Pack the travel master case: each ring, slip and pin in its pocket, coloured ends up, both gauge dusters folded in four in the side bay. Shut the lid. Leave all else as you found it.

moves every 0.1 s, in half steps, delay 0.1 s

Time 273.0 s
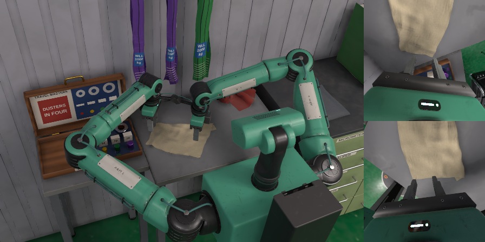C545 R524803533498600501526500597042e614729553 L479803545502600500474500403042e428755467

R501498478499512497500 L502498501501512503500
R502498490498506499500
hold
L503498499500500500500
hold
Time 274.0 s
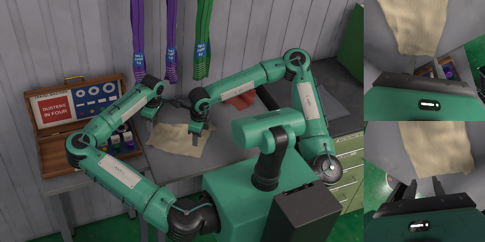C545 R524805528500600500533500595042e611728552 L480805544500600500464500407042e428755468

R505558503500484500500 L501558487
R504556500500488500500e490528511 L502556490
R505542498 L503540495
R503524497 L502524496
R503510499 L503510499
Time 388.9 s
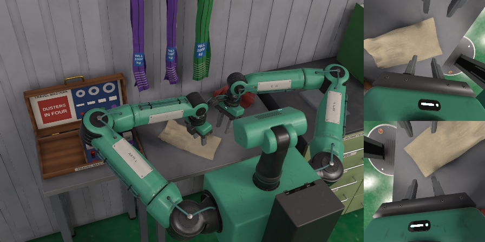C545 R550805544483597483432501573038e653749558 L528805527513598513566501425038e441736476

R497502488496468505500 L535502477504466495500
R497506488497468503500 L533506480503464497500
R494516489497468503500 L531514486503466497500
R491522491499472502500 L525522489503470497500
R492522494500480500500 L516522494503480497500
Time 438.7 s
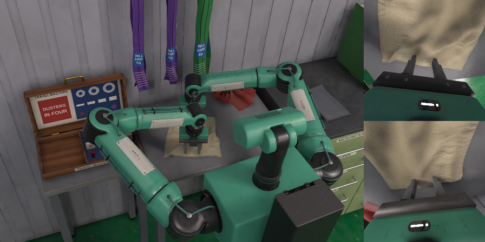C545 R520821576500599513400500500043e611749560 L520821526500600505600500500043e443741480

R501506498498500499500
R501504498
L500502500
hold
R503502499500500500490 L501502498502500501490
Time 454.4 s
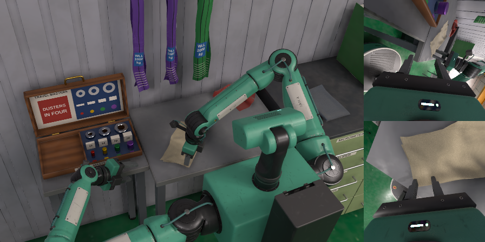C545 R515819515489599504536500593036e598727549 L464809490566550555539414532058e423775367

R503510499
R501512498
R501512498
hold
R503508499
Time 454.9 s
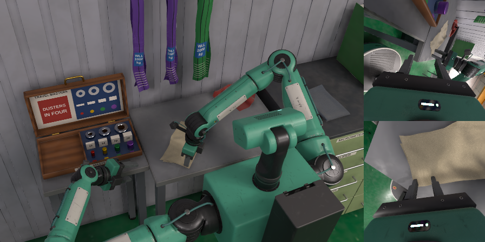C545 R515821515488599504536500593036e598728549 L464809490566550555539414532058e423775367

R503506499
hold
R503504499
R503504499500500500490
R503504499500500500490
R503504499502500501490
R504504500503500499490
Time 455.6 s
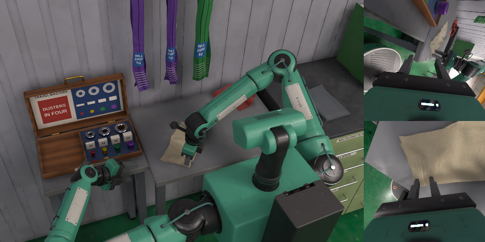C545 R515821515488599504536501593026e598728549 L464809490566550555539414532058e423775367

R504504500501500498490
R503504499500500500492
R503504499500500500494
hold
hold
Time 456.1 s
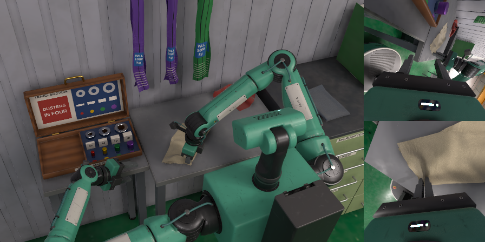C545 R515821514489599504536500593004e598728549 L464809490566550555539414532058e423775367

hold
hold
R504504500500500500490
hold
hold
R503504499
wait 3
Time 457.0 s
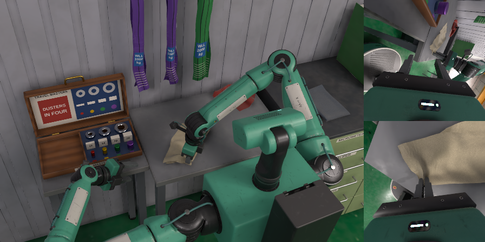C545 R515821514489599504536500593004e598728549 L464809490566550555539414532058e423775367

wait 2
R501500498
R500496496
R493494486502502501500
R486494478502506501500
R480496473501506503500
R476496471501506503500
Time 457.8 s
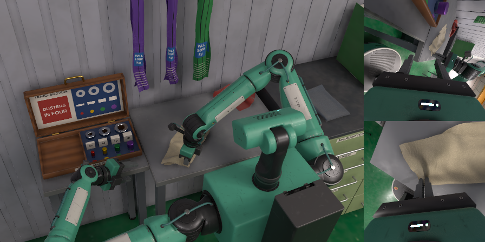C545 R513820511489599505538500592003e595727548 L464809490566550555539414532058e423775367

R474496470501508503500
R474498470501508503500
R473498472501508503500
R475498473501508503500
R476498476502508501500
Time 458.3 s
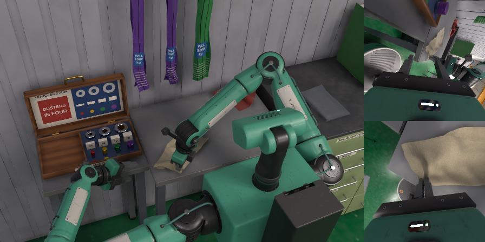C545 R505820503487599507545500590003e586726543 L464809490566550555539414532058e423775367

R477500478502506501500
R483500483501504503500
R492498490499504502500
L503498499
hold
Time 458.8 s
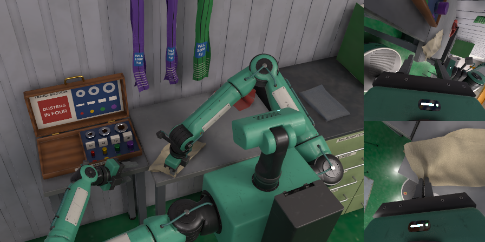C545 R500820499486599507549500587003e579726539 L464809490566550555539414532058e423775367

hold
R501498498
R497498497
R494500493
R493500490502498501500
R492498490
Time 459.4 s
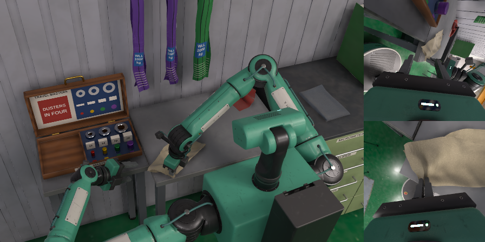C545 R499820498486599507549500587003e578726539 L464809490566550555539414532058e423775367

R490498489500498500500
R489498490500498500500
R491498491500498500500
R492498490500498500500
R492500490
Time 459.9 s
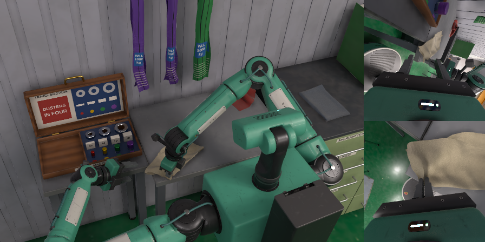C545 R496820496486599507547500588003e575726537 L464809490566550555539414532058e423775367

R494498493
R497498497
R501498498500498500500
hold
hold
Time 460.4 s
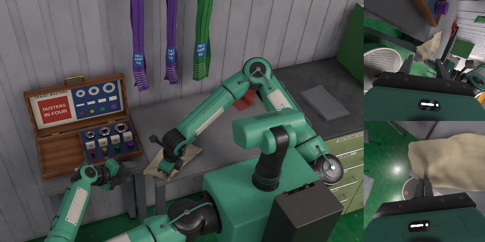C545 R495820494487599507546500589003e573727536 L464809490566550555539414532058e423775367

L503500499501500498503
L504504500
L504508500503498497500
R501498498 L507512499505496494500
L507516499506496492500
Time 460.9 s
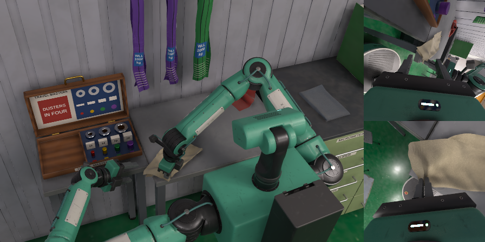C545 R495820494487599507546500589003e573727536 L464810491567548557537412531061e423775367

R501498498 L509518500508498493504
L508518502508498493500
R501498498 L508518502508496493500
L509518500506496492500
R501498498 L507518499506496492503
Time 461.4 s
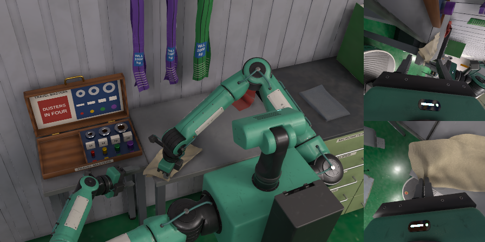C545 R494820494487599507546500589003e573727536 L466816491569539562529408526065e424775366

R501498498 L506518501508498493500
R501498498 L510518502508498493500
R501498498 L515516507506496492500
R501498498 L520514509505496494500
L525510514504498495500
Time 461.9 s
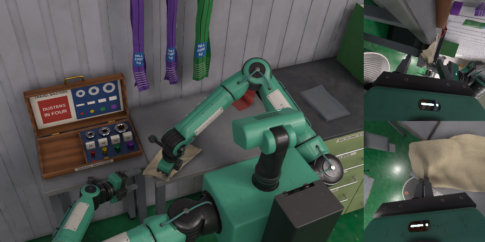C545 R494820494487599507546500589003e573727536 L468821492569529566521404521068e423776368

R501498498 L526506516e490504526
Re496494494 L523502517e490508522
R501498498 L520498514502500501500e493506519
L516498512e493502519
L513500506e497502512
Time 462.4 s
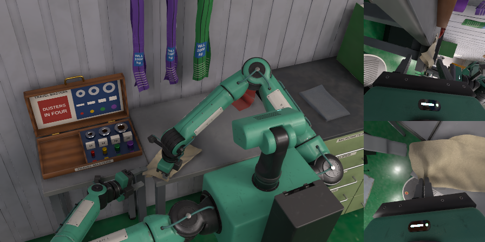C545 R494820494487599507546500589003e572726535 L474823496570527567519404518068e420776373

Le499500506
R501498498
L503498499
hold
hold
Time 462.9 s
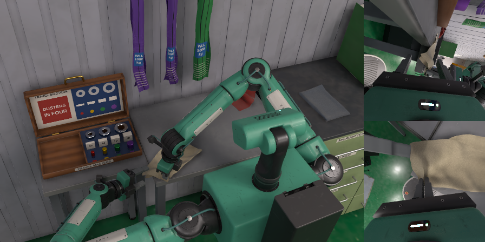C545 R493820494487599507546500589003e572727535 L475823497569527567519404519068e420777375

hold
L504498500499500502500
L505498503497500503500
L507498503497500503500
L509498504496500505500
L509498504496500505500
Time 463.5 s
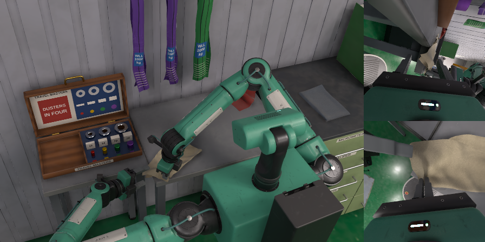C545 R493820494487599507546500589003e572727535 L475823498569529566521404520068e419776376

L509498504496500505500
L509498504496500505500
L506498505496500505500
L506498505497500505500
L505498503498500504500
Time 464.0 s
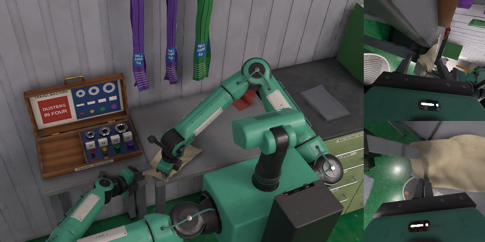C545 R493820494487599507546500589003e572727535 L477823499568535565525406524068e418775378

L504498500
hold
L503498499500500500460
L503498499500500500460
L503498499499500502460
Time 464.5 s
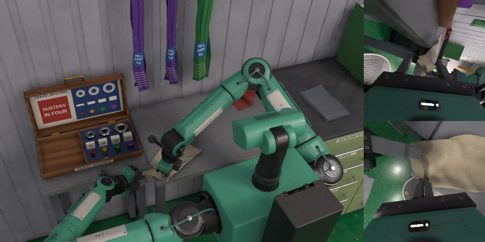C545 R493820494487599507546500589003e572727535 L478823500567536565526407525054e418774379

L503498499499500502490
L503496499500500500493
L503498499500500500493
hold
L503498499500500500495
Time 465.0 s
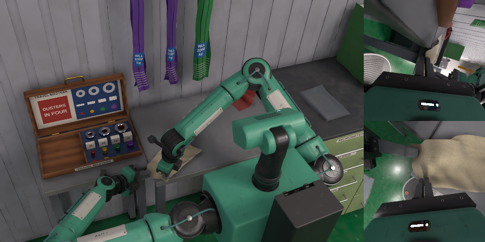C545 R493820494487599507546500589003e572727535 L478823500567537564526407525004e418774379

hold
hold
hold
hold
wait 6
R503494499502500501500 L503492499499500502500
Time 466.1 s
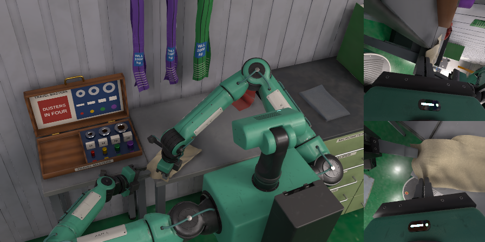C545 R493820494487599507546500589003e572727535 L478823500567536565526407525002e418774379

R504488500504498502500 L503482499497500503500
R504478500506494501500 L504466502491500505500
R505470503506492501500 L505456504488500508500
R506464505508492502500 L506448507484498510500
R506462505508490502500 L506446507481496509500
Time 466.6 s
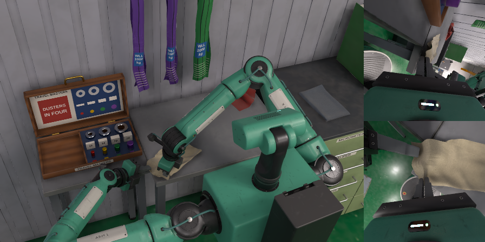C545 R494815494485598511542496591003e574724534 L478816501565544562530410532002e418774379

R507460508508490502500 L505450509480494506500
R508460512508490502500e511490501 L504456511480494506500e492484527
R506460516507490503500e522480501 L506460511480494506500
R506462516506488505500 L506462511479492503500
R509462515506488505500 L504456511480492504500
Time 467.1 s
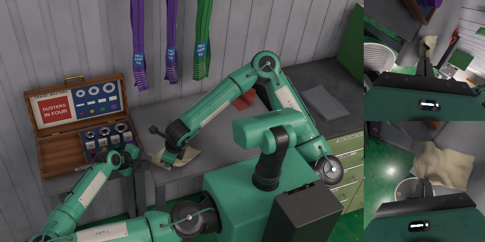C545 R495804497482597516533491594003e579718534 L479804504559559555533420550002e416770385

R509462515506490505500 L505458509480492504500
R507462519506490505500 L505462509479492502500
R505462518505488504500 L505462509480492500500
R504464515504488506500 L503464508479492497500
R504466515502488505500 L501468507480492495500
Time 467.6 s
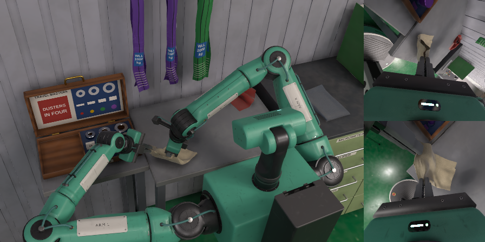C545 R496795502475595518523487596003e586714535 L479794506555569547529431567002e414763394

R502466514500486504500 L501470507482490496500
R502468514499486506500 L501470507482490496500
R502470514499488506500 L501468507480490495500
R502470514499488506500 L501468507481492493500
R500468513499488506500 L501470507481490493500
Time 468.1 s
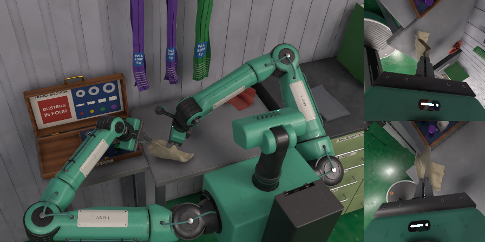C545 R497786506468594515512488599003e594714539 L479786508554574539519443580002e413757401

R500470513499486506500 L501470507480490495500e502472525
R502470514499486506500 L501468507482490496500e504468524
R502468514499486506500 L501468507483490494500
R500466513499488506500 L499468506483490494500
R498468514500488504500 L497468505483488494500
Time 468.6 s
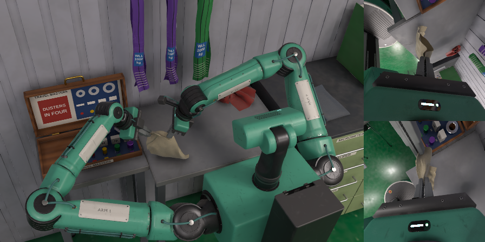C545 R496778511461592510501489599003e601716543 L478778511556577531509457590002e414750408

R496468514498486504500 L497466505485486495500
R494466513498486504500 L497464505486486496500
R494464513499486502500 L496464505486484496500
R492464512499486502500 L493464506486484496500
R492466512497486501500 L493466506486484496500
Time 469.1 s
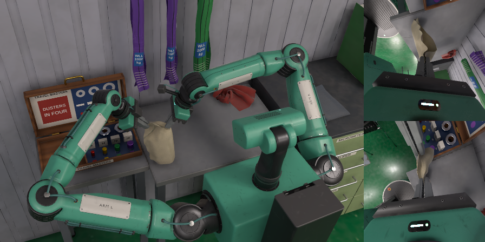C545 R494769514458591504489490599003e604719546 L477769512555578528494470595002e415745411

R491466514497486501500 L493466506486482496500
R493466515500486500500 L494466504486482498500
R492464512500486500500e494502499 L494464504488484497500e509474509
R492464512499486502500 L496464505488484497500
R492466512497486501500 L496464505486484496500
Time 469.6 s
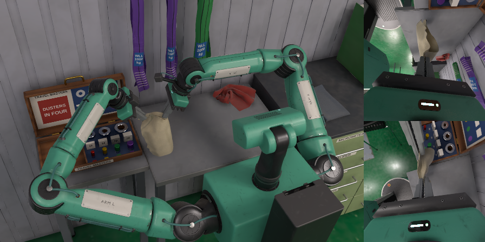C545 R491760518458591497476492597003e603721547 L474760514554580527479483596002e417740413

R492468512497486501500 L493468506486484496500
R493472510500488500500 L494472504488486497500
R497478507500492500500 L497478501492490498500
R499486502500494500500 L500484500496494498500
R502492501
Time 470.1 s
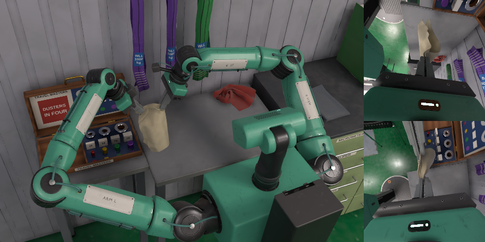C545 R489753521458590492466493594003e601722547 L472753515554581525467493594002e419735416

hold
hold
hold
hold
hold
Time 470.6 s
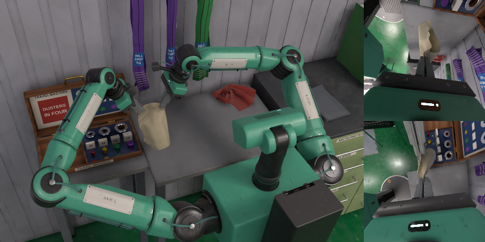C545 R489753521458590491466493594003e601722547 L472753515554580525466493594002e419735416

hold
hold
hold
hold
hold
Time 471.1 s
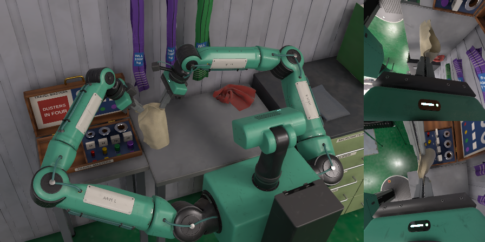C545 R489753521458590491466493594003e601722547 L472753515554580525466493594002e419735416

hold
hold
hold
hold
hold
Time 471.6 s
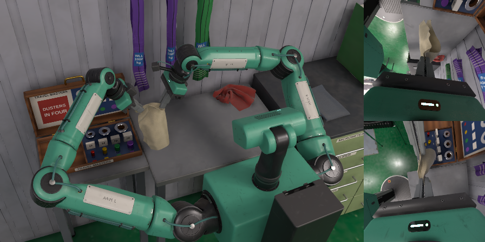C545 R489753521458590491466493594003e601722547 L472753515554580525466493594002e419735416

hold
hold
hold
hold
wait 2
B500501500
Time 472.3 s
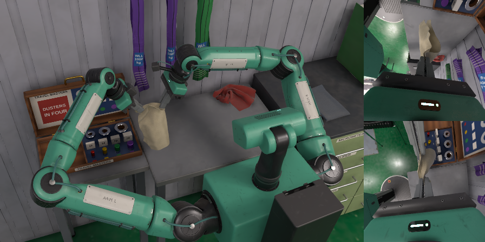C545 R489753521458590491466493594003e601722547 L472753515554580525466493594002e419735416

B500507500
B500517500
R500500496 L497498497500498500500 B500528500
B500539500
B500548500
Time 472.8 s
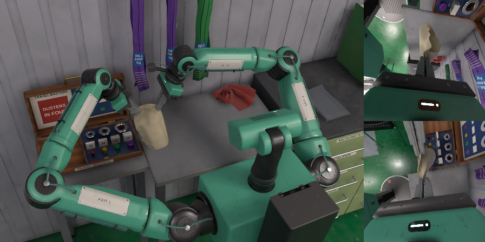C545 R484753519458590491466493594003e595722544 L467752513553581525466493594002e413735413

B500555500
B500561501
R503498499 B500565501
B500567500
B500566500
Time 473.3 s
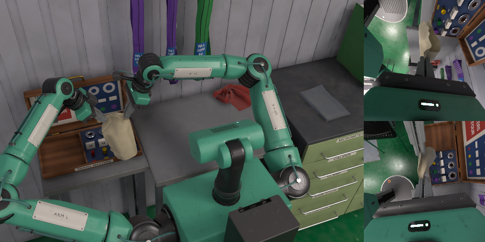C545 R455753506458590491465493594003e567722532 L438752500553581525465493594002e385735400

L504498500 B500564501
B500559501
B500553500
B500545500
B500536501
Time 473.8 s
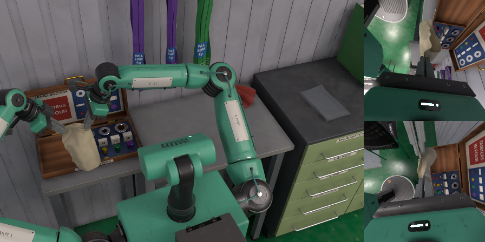C545 R424753493458591491465493594003e537722519 L407753487554580526465493594002e354735387

B500526501
B500515500
hold
hold
hold
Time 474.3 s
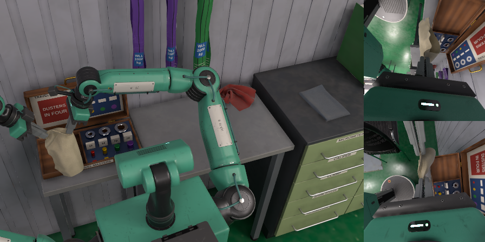C545 R413753488458591491465493594003e526722514 L396753482554580526465493594002e343734382

hold
L497498497500500500500
hold
hold
hold
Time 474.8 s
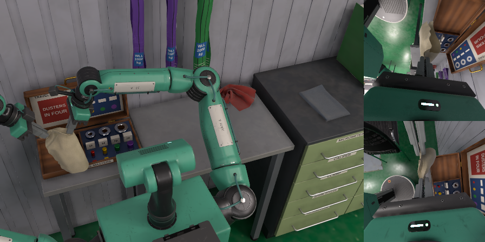C545 R413753488458591491465493593003e525722514 L396753482553581525465493594002e343735382

R503498499
hold
hold
hold
hold
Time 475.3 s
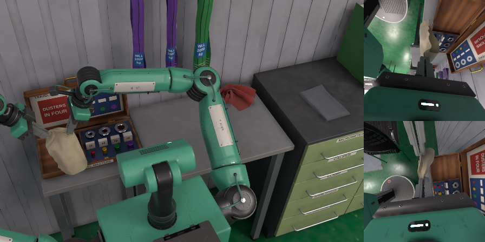C545 R414753488458590491465493594003e525722514 L397752482553581525465493594002e344735382

hold
hold
hold
hold
hold
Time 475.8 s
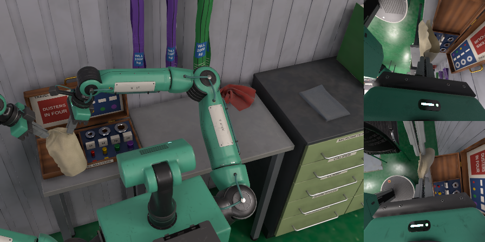C545 R414753488458590491465493594003e525722514 L397752482553581525465493594002e344735382

hold
hold
hold
hold
hold
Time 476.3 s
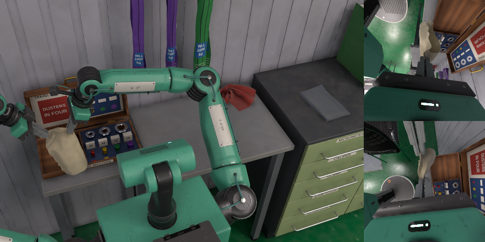C545 R414753488458590491465493594003e525722514 L397752482553581525465493594002e344735382

hold
hold
R501498503 L499498502
R497500507499500502500 L497498507499500502500
R491502515497500505500 L491498515497500505500
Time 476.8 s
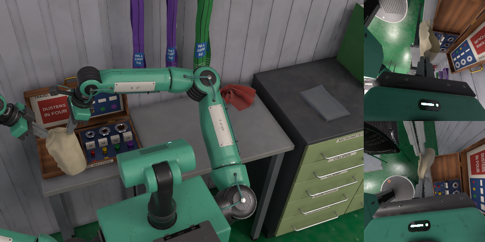C545 R413753489458590491465493594003e525722514 L397752482553581525465493594002e344735383

R485502522498498508500 L485498524498500508500
R480502528498498508500 L480498528498498508500
R478504529496500509500 L479498530498498508500
R479506530496500509500 L479500530498500510500
R483510532498500508500 L481504531498500510500
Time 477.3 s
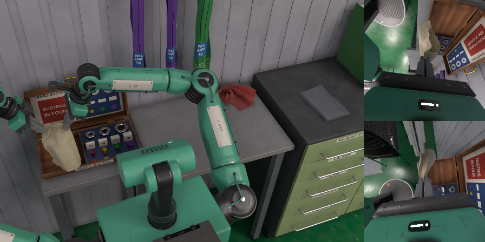C545 R408754495453588489465493594003e524727516 L392752489548584524465493594002e345732388

R486514531499500506500 L485508533497498507500e510486531
R488516530499500506500 L488514532497498505500e510490531
R492518527 L491516529e507496528
R494518523498498504500 L493516525500500504500
R494512517 L494508517
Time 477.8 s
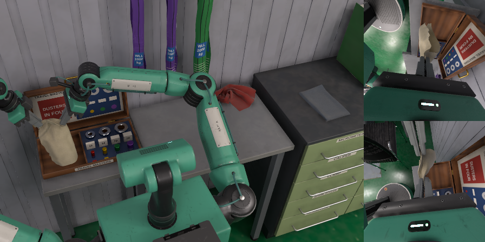C545 R404758504448585487466493594003e523732519 L387756497543588522466493594002e347729396

R499506511 L500504509
L501500503
L503498499
R503498499
hold
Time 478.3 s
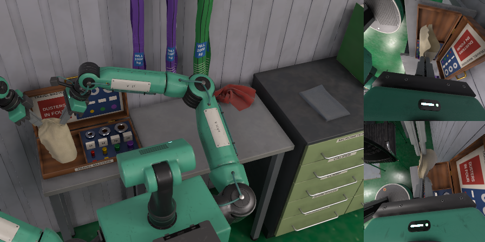C545 R403760506447584486465493594003e522735520 L386758500542588522466493594002e348729398

hold
hold
hold
hold
hold
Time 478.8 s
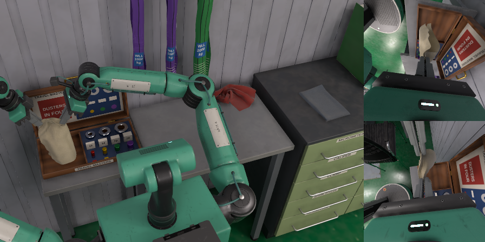C545 R403760506447584486465493594003e522735520 L386758500542588522466493594002e348729398

hold
hold
hold
hold
hold
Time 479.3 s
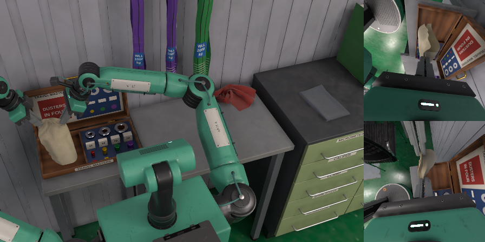C545 R403760506447584486465493594003e522735520 L386758500542588522466493594002e348729398

hold
hold
hold
hold
hold
